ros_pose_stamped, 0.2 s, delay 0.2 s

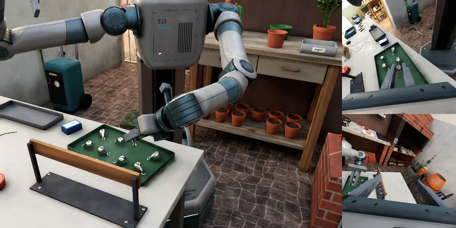R 475 -532 453, 89 17 -42, 33 -88 34, 128. L 527 -252 61, -63 -43 -64, -38 90 -23, 23. Camera 1286 -350 558, -84 24 -48, 27 96 2
right_pose: {position: {x: 0.4753, y: -0.5320, z: 0.4527}, orientation: {x: 0.809, y: 0.241, z: 0.534, w: 0.054}}
right_gripper: {position: 0.1280}
left_pose: {position: {x: 0.5271, y: -0.2517, z: 0.0611}, orientation: {x: 0.132, y: -0.896, z: 0.186, w: 0.381}}
left_gripper: {position: 0.0233}

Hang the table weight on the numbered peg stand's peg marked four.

right_pose: {position: {x: 0.4750, y: -0.5326, z: 0.4526}, orientation: {x: 0.809, y: 0.241, z: 0.534, w: 0.055}}
left_pose: {position: {x: 0.5385, y: -0.2615, z: 0.0793}, orientation: {x: 0.061, y: -0.897, z: 0.321, w: 0.297}}
left_gripper: {position: 0.0003}
